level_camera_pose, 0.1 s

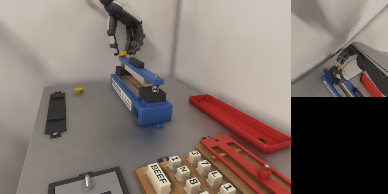R -91 112 787, -1 100 0, 71 0 70, 38, tips 22 36 177, 30 95 178, 6 95 177, -18 96 173, -40 98 155. Base. Camera 266, 2 38 93, 100 -5 0
R477528447499600500571500570038t500500500i500500500m500500500r500500500l500500500 B500500500

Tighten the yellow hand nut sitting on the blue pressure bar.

R469528445500600500571500570036t500502500
